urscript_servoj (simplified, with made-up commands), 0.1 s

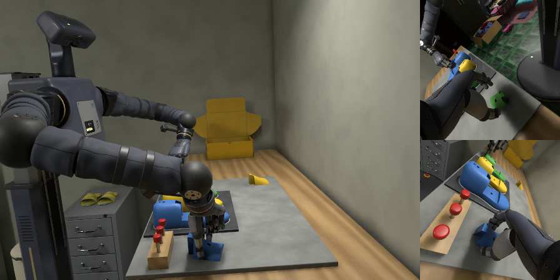R joints 78 62 -98 78 128 -62 -85, 518 -336 31, 1 0 -100, 8 100 0, 48, tips 15 15 125, 24 78 125, 6 77 125, -10 40 60, -21 39 54. L joints 64 58 -79 119 102 -62 -53, 373 140 71, 0 0 -100, 25 97 0, 57, tips 15 -11 125, 24 -83 126, 6 -83 126, -10 -40 66, -22 -39 59. Torso joints 667. Camera 608 -1006 402, -8 98 -17, 100 7 -6
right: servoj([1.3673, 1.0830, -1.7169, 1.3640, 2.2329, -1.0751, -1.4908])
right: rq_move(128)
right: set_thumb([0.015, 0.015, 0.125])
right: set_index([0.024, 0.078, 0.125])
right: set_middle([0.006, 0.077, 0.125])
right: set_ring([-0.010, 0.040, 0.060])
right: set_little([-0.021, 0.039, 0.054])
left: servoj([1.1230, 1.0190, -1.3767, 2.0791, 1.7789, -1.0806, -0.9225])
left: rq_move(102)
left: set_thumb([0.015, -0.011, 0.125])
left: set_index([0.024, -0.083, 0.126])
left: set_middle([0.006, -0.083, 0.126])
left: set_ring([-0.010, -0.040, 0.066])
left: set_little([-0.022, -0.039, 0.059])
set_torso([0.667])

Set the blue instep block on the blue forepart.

right: servoj([1.3822, 1.0913, -1.7162, 1.3779, 2.2244, -1.0850, -1.4628])
right: rq_move(167)
right: set_thumb([0.018, 0.051, 0.114])
right: set_index([0.022, 0.058, 0.121])
right: set_middle([0.005, 0.059, 0.120])
right: set_ring([-0.010, 0.040, 0.059])
right: set_little([-0.021, 0.040, 0.053])
left: servoj([1.1308, 1.0217, -1.3708, 2.0849, 1.7860, -1.0882, -0.9161])
left: set_little([-0.021, -0.039, 0.059])
